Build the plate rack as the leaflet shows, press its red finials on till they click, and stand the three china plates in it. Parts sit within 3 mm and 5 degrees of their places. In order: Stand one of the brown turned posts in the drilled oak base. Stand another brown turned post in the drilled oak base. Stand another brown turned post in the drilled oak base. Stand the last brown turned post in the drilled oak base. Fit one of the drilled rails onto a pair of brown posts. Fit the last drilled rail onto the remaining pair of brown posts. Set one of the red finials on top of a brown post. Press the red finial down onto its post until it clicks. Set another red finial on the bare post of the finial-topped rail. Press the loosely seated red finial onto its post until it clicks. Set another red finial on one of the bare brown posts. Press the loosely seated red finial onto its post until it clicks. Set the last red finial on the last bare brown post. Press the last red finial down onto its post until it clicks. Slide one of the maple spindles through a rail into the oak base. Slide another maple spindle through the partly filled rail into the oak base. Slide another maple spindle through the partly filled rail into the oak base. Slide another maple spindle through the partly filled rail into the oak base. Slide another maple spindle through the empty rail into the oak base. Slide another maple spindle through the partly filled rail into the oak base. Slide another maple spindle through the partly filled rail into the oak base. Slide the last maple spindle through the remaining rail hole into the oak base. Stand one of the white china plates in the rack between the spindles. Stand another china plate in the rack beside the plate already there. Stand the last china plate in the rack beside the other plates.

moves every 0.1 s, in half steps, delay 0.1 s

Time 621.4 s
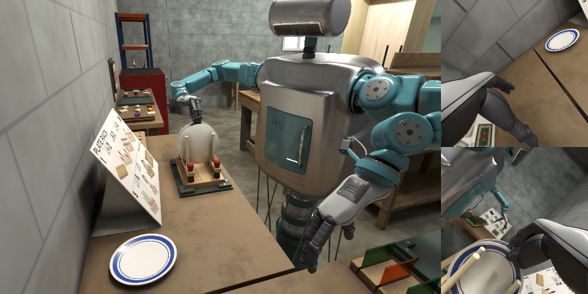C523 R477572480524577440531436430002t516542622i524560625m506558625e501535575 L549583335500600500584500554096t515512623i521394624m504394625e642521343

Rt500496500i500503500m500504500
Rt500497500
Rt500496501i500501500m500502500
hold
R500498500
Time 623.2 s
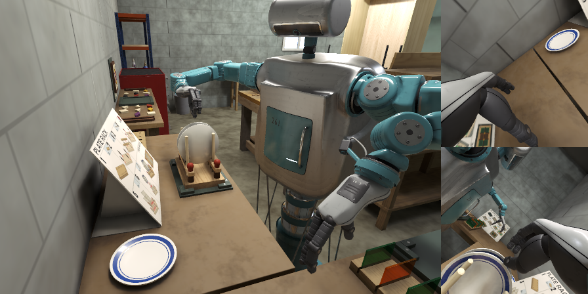C523 R476561481524577440531436430017t515531624i524563625m506563625e503534576 L549583335500600500584500554096t515512623i521394624m504394625e642521343

R500482500
hold
hold
B500500501
B500500508
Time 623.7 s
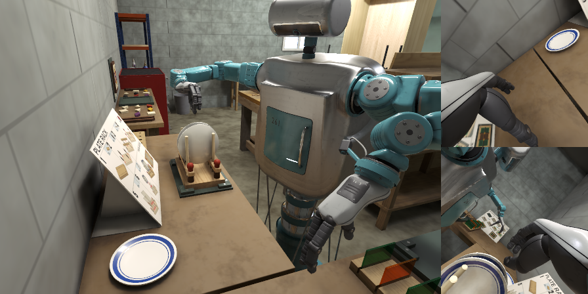C523 R476559481524577440531436430017t515531624i524563625m506563625e503534576 L549583335500600500584500554096t515512623i521394624m504394625e642521343

B500501521
B500501536
B500501548
B500502558
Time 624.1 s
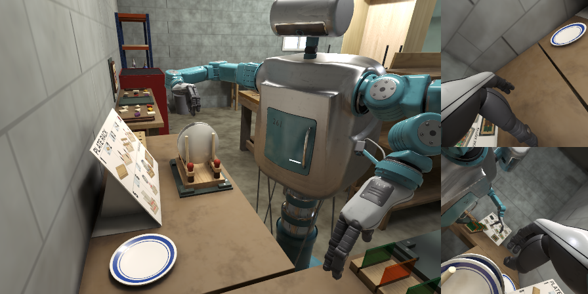C523 R476559470530577443538436433017t515531624i524563625m506563625e493534567 L563583332500600500578500563096t515512623i521394624m504394625e654521350

B499502565
B499502569
B500502569
B500502565
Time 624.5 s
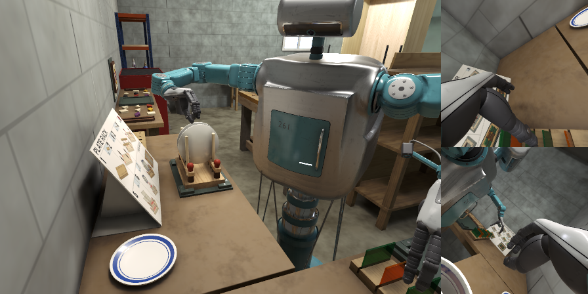C523 R478559446541577451551436443017t515531624i524563625m506563625e474534545 L593583330500600500563500578096t515512623i521394624m504394625e678521366

B500502558
B500502548
B500501536
B500500522
